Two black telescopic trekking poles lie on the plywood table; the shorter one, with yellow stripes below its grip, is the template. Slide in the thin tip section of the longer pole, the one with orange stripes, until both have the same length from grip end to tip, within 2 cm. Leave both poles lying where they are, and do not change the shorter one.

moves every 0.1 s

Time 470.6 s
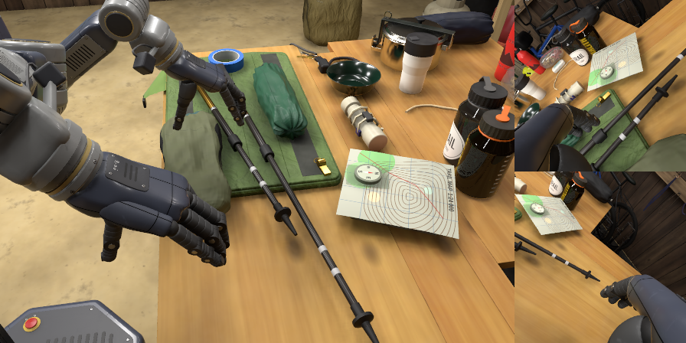C541 R473594327500600500599500514096t515488623i521606624m504606625r487607622l472604602e421571384 L477615420500600500401500486096t515512623i521394624m504394625r487393622l472396602e391612430

R499500500t500501500i500499500m500499500r500499500 L499499500t500499500i500501500m500501500r500501500
R505501500t500505501i500498501r500496500l500497502 L501500502t500495501i500502501r500504500l500503502
R514503501500499500500t500519504i500490503m500494501r500494500l500495503 L505501506500499500500t500481504i500510503m500506501r500507500l500505503
R526506501500498500500t500506501i500494501m500495500l500497502 L509503510500498500500t500494501i500506501m500505500r500505500l500503502
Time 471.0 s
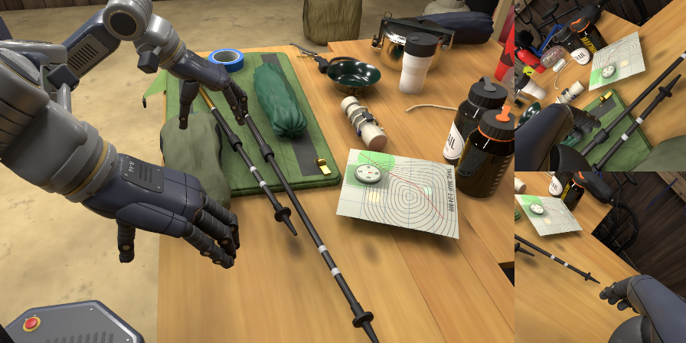C541 R477595328499600500599501515088t515498626i521600626m504603626r488602622l472601604e422571384 L478616422500600500401500485088t515502626i521400626m504397626r488399622l472399604e392612430

R536509502500498500500t500502500i500495500m500495500r500495500l500496502 L513504513500498500500t500498500i500505500m500505500r500505500l500504502
R542511502500498499500t500498499i500497499m500496500r500495500l500496502e514497491 L516505516500497500500t500502499i500503499m500504500r500505500l500504502
R546513502500497499500t500501499i500498498m500495500r500495500l500496502e516496490 L517505518500497499500t500499499i500502498m500505500r500505500l500504502
R548515503500497499500t500503500i500497498r500495500l500495502e518497487 L517506518500497499500t500497500i500503498r500505500l500505502
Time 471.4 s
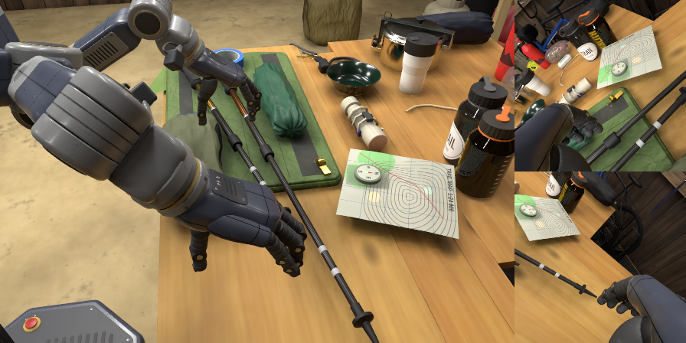C541 R497600329499600500598501519081t515499625i521593626m504597626r488596622l472596607e428570380 L486618429500600500402500481081t515501625i521407626m504403626r488404622l472404607e395611431

R547516503500497499500t500504500i500500499m500495500r500495500e518498485 L517507518500497500500t500496500i500500499m500505500r500505500
R546518503500497499500t500504500i500496500m500490500r500495500e518499483 L517508518500497500500t500496500i500504500m500510500r500505500
R546520503500497499500t500504500i500494500m500495500r500494500l501495501e518500481 L516509518500497499500t500496500i500506500m500505500r500506500l501505501
R545523503500497499500t500510500i500490500m500490500r500495500l500492501e518500479 L516510517500497499500t500490500i500510500m500510500r500505500l501508501
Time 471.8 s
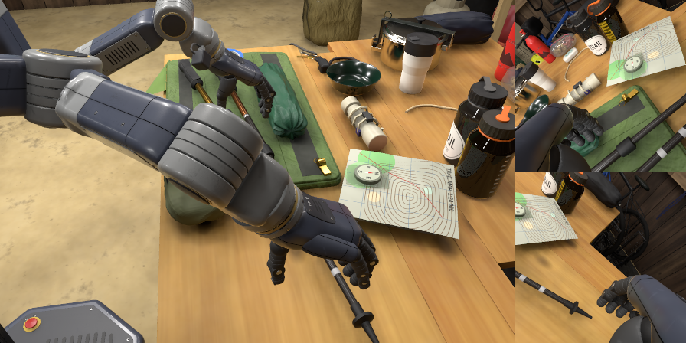C541 R518609330499600500597501524070t515504625i521588626m504589626r488589622l473590609e437569372 L494623437500600499403500476070t515496625i521412626m504411626r488411622l473410609e400609433

R542526502500497498500t500511500i500495500m500498499r500495500l500496501e518501476 L516511516501497500500t500489500i500505500m500502499r500505500l500504501
R539531502500497498500t500501500m500497500l500496500e516502475 L514513516501497500500t500499500m500503500r500504500l500504500
R535536502500498499500t500503500i500495500m500494500r500494500l500495500 L513516515500497499500t500497500i500505500m500506500r500506500l500505500
R527536502500498499500t500508500i500490500m500489500r500489500 L510517511500497499500t500492500i500510500m500511500r500511500l500505500
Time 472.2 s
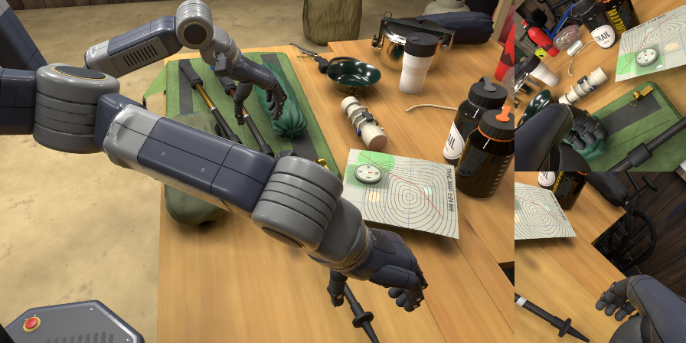C541 R534622331499600500596501528059t515509625i521583626m504584625r488585622l473583609e444570361 L500628443500600500404500472059t515491625i521417626m504416625r488416622l473417609e403607434

R517534501500498498500t500511499i500496500m500499500r500495500l500498500 L506517507500497499500t500489499i500504500m500501500r500504500l500502500
R508529500500498498500t500500499i500498500m500497500r500498500l500496500 L503514504t500500499i500502500m500503500r500502500l500504500
R502521500t500503500i500494500m500495500r500495500l500495500 L501510502500499500500t500497500i500506500m500505500r500505500l500505500
R500511500t500503500i500495500m500495500r500495500l500495500 L499505501t500497500i500505500m500505500r500505500l500505500
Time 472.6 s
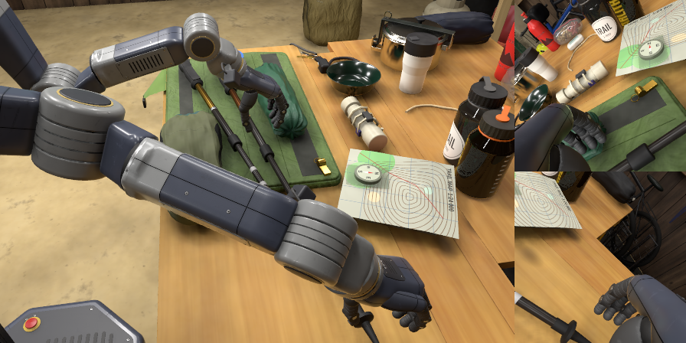C541 R539635331500600500595500531046t515516624i521576626m504577625r488578622l472578609e446573353 L502635445500600500405500470046t515484624i521424626m504423625r488423622l473422609e403607434

Rt500504500i500494500m500495500r500495500l500495500 Lt500496500i500506500m500505500r500505500l500505500
R499500500t500504500m500496500r500496500 L499500500t500496500m500504500r500503500
Rt500506499i500495499m500498499 Lt500494499i500505499m500502499r500503500
Rt502522495i500488497m500494498 Lt501478495i500512497m500506498
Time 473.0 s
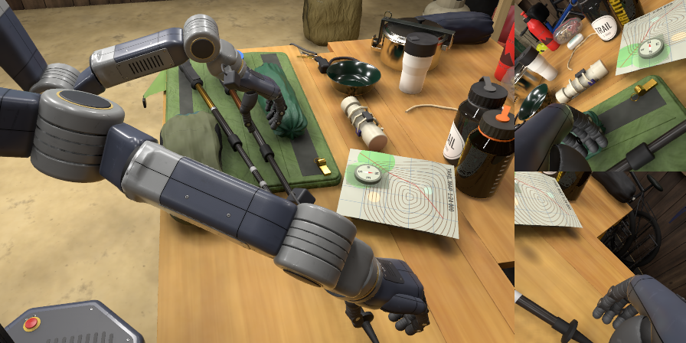C541 R539636331500600500595500530031t515524624i521569625m504572625r488571622l472573609e446574353 L502636445500600500405500470031t515476624i521431625m504428625r488429622l473427609e402607434

Rt500505499i500497499m500498499 Lt500495499i500503499m500502499
Rt501514496i500494498m500494499 Lt501486496i500506498m500506499
R498498500t499489503i500507502m500501502 L498498500t499511503i500493502m500498502
Rm500502501 Lm500498501
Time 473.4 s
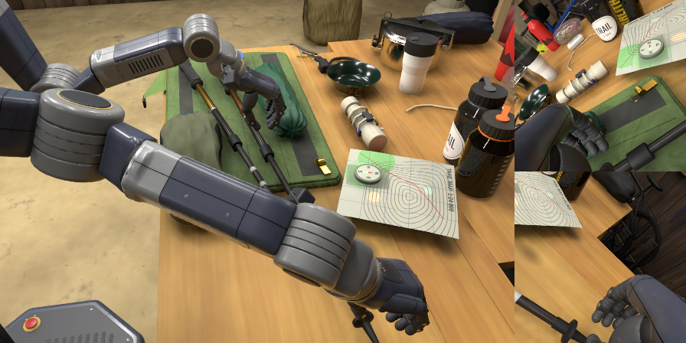C541 R539636331500600500595500530021t516531623i521566625m504568625r488571622l472573609e446574353 L502635445500600500405500470021t515469623i521434625m504432625r488429622l473427609e402607434

Rm500503501
R498499500
hold
R499501500 L499501500
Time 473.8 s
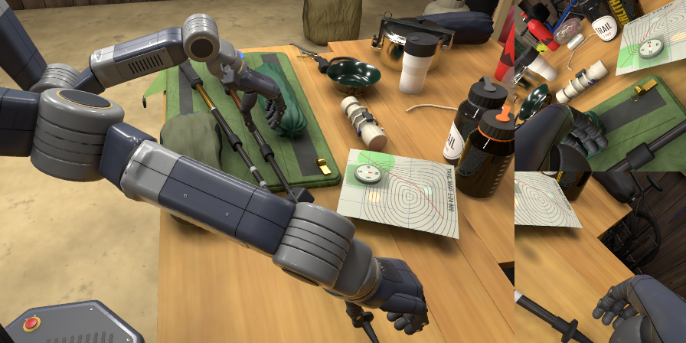C541 R539636331500600500595500530031t515523625i521570626m504570625r488571622l472573609e446574353 L502635445500600500405500470031t515477625i521430626m504430625r488429622l473427609e402608434

R499508499500499500500 L499508499
R500515499 L499515499
R500520500 L499520499
R499521499t500507500i500494500m500495500r500495500l500495500 L499521500500499500500t500493500i500506500m500504501r500505500l500505500
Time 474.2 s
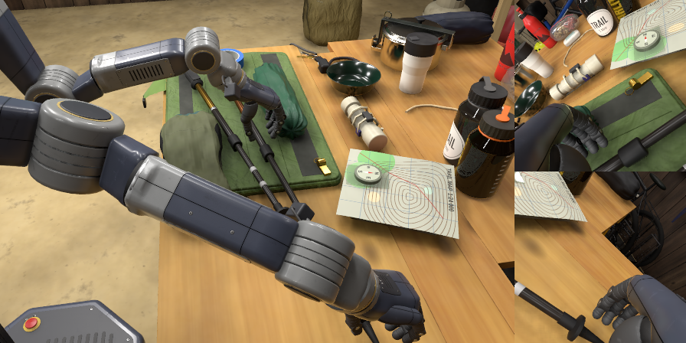C541 R539643331500600500595500531031t515523625i521570626m504570625r488571622l472573609e446576350 L502643445499600500405499469031t515477625i521430626m504430625r488430622l473427609e401608434

R498516500m500490500r500490500l500489500 L498517500i500511500m500511501r500511500l500512500
R499509500t500507500i500494500m500495500r500495500l500495500 L498510500t500493500i500506500m500511500
R499504500t500505500i500494500m500495500r500495500l501495500e502498497 L499504500500500499500t500495499i500506499m500506499r500505500l500505500
Rt500503499i500497499m500499500r500497500l501497500 Lt500499499i500502499r500504500l500504500
